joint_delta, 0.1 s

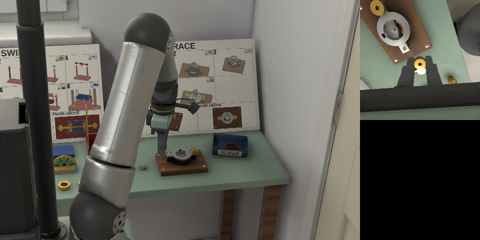R joints -49 28 17 108 -11 46 -87, 264 432 80, 0 -1 -100, -36 -93 0, 18. Torso joints 399. Camera -40 -990 995, 21 85 -49, 98 -22 4

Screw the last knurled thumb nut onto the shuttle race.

R550525559467455521258482
